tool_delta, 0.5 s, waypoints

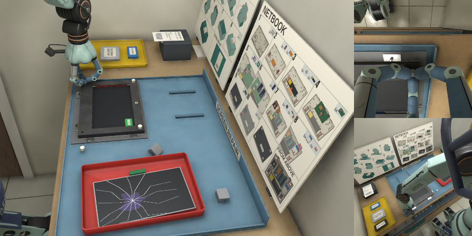R -267 628 918, 0 100 0, 34 -1 94, 6, tips 0 -12 132, 9 6 132, -9 5 132. Base. Camera 662, 4 64 77, 100 -6 0

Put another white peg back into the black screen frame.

R500500510500500500507t500520482i475485473m525485473 B500500500
